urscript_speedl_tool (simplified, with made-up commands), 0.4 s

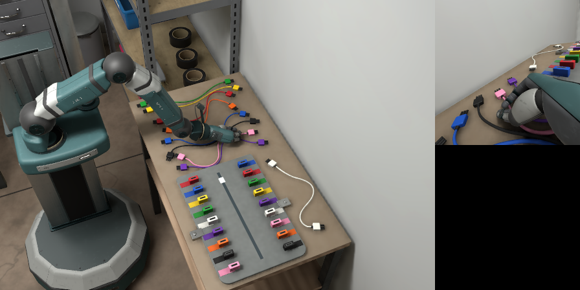R 69 1423 1277, 52 54 66, 78 0 -62, 0, tips 16 36 124, 16 57 125, 6 43 74. Base. Camera 1434, 0 76 65, 100 0 0

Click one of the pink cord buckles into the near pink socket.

speedl(in_tool([-0.041, 0.055, -0.061, -0.12, 0.00, 0.06]), a=5)
rq_move(255)
set_thumb([-0.003, -0.001, 0.000])
set_index([0.000, 0.000, 0.000])
set_middle([0.000, 0.000, 0.000])
set_base([0.000, 0.000, 0.000])
